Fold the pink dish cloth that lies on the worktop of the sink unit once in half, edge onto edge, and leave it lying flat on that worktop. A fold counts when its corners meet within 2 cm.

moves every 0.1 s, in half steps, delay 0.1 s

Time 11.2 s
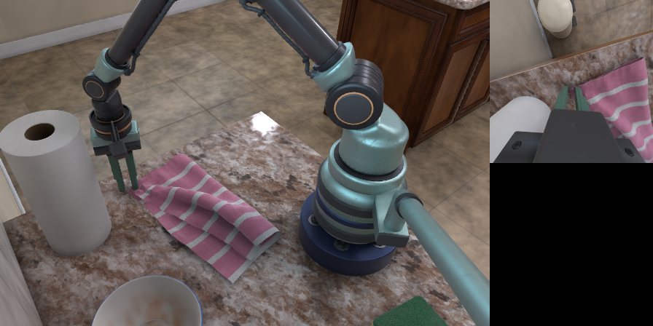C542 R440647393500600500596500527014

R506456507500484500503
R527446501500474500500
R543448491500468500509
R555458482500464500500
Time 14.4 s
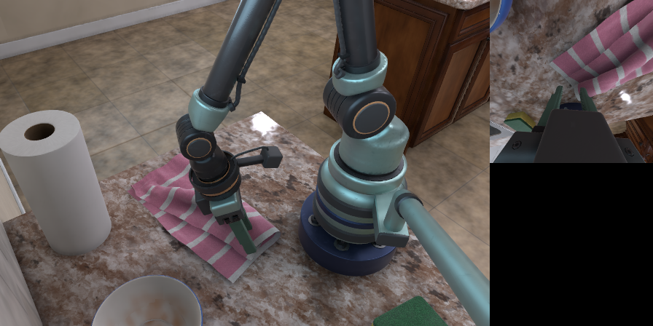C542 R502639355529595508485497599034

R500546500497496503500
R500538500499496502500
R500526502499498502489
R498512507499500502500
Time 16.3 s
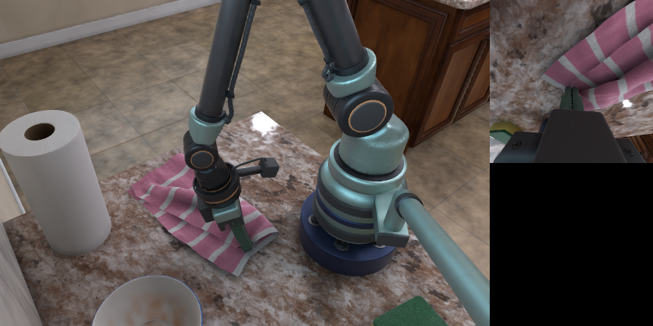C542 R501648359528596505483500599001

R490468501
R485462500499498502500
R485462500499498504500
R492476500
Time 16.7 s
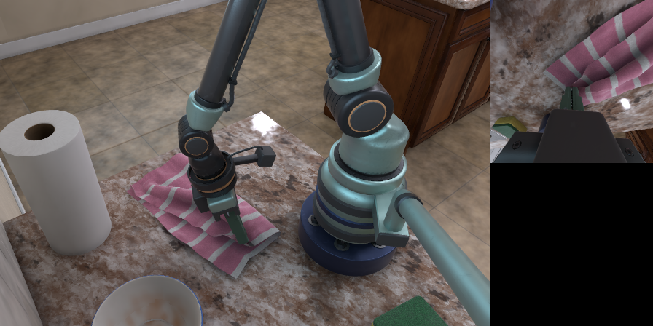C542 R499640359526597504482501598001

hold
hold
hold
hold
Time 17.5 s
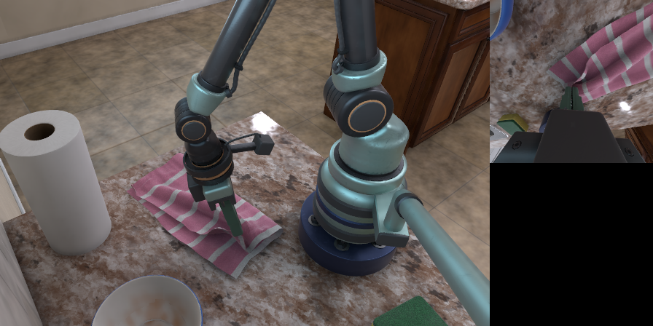C542 R495635358521598504481500598001

R474484480497496513500
R489510480500498506500
R497514488
R499506496
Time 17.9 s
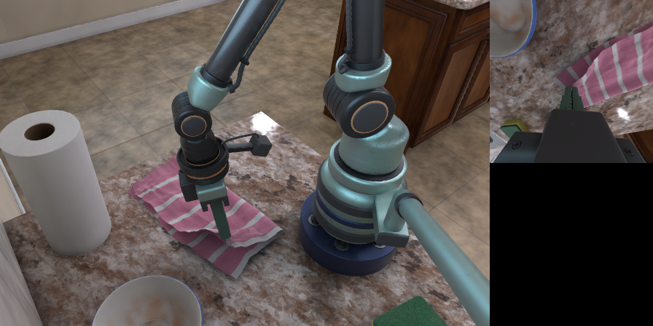C542 R492634354515599503479500598001

hold
hold
R502518493500498502500
R506536482
R513548476
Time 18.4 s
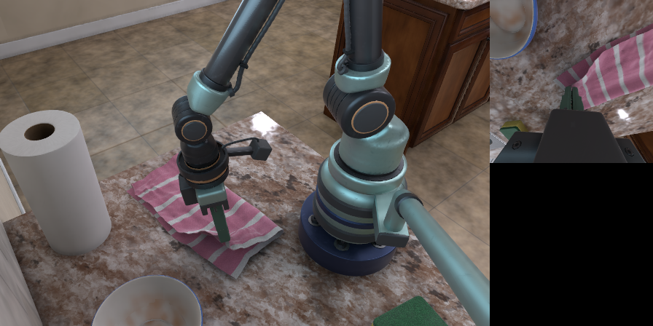C542 R492637353514599504479499598001

R513552476502498500500
R512544482
R508528490500500502513
R503512497
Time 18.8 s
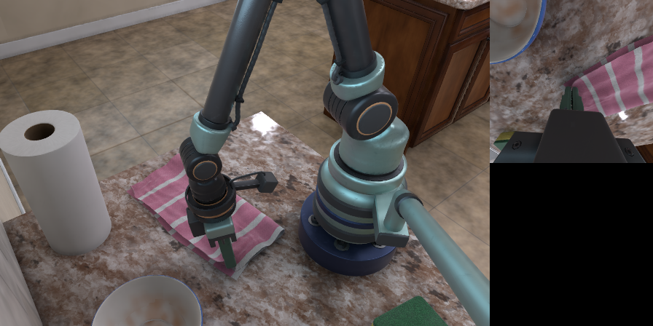C542 R495647348514599505478498597001

hold
hold
hold
hold
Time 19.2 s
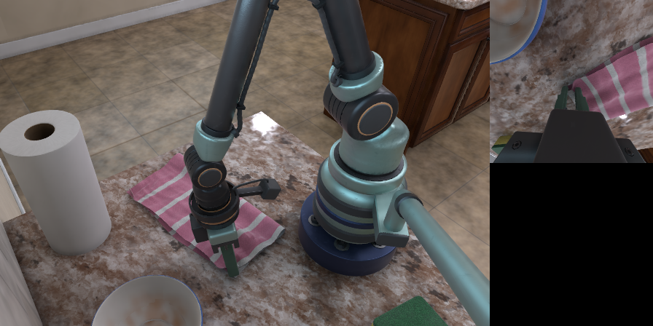C542 R495647348513599505478498598014

R505500486
R509500471502500501500
R513502462501500504500
R513496462501498504512
R508474473500494500500
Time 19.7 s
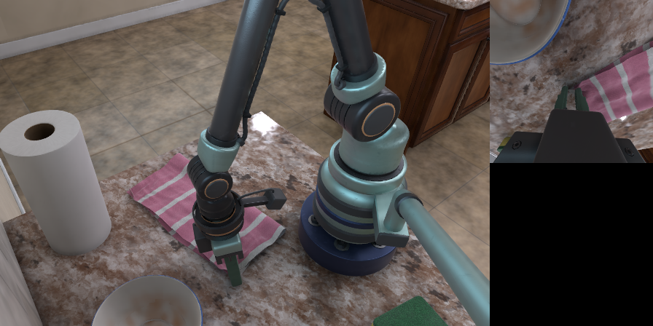C542 R497647341512599506478497597014

R499450488500488498540
R491428504498482499540
R484414517494476500525
R471414534493474504500
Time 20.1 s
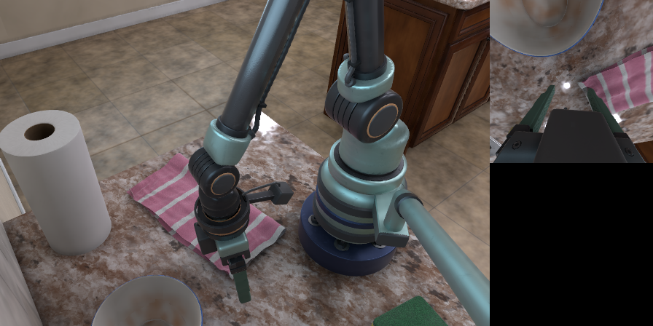C542 R497635339511599506468498595079

R463426549491474506500
R465452548492480508500
R470476536496486507500
R483492521497492505500
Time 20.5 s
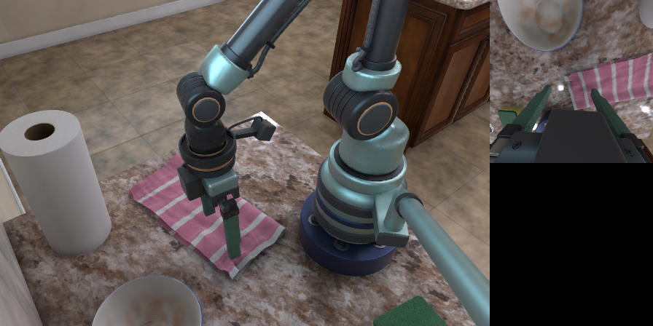C542 R490622349505600502452501588080

hold
hold
hold
hold
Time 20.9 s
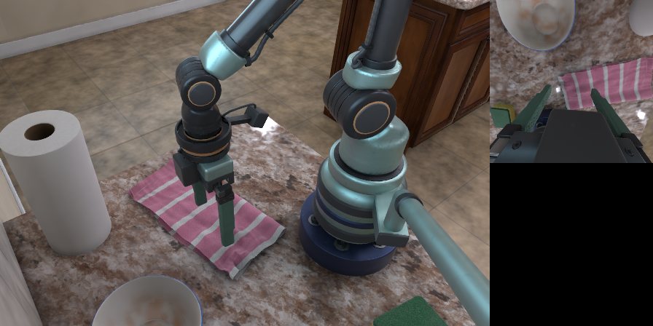C542 R488621350504600501450501587080

hold
hold
hold
hold
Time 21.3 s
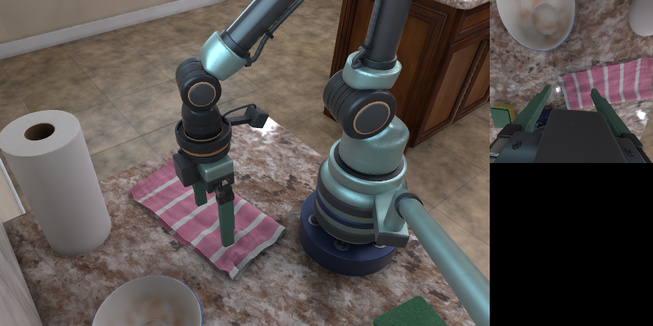C542 R488621350504600501450501587080

hold
hold
hold
hold
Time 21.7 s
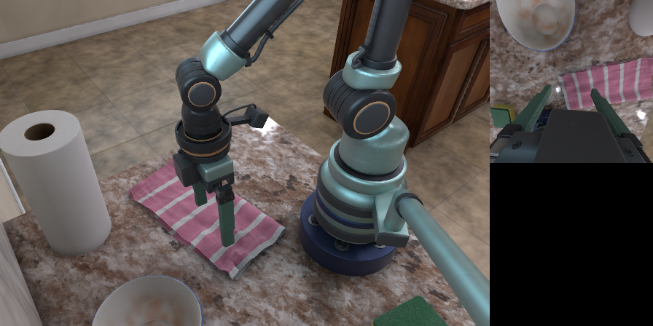C542 R488621350504600501450501587080

done
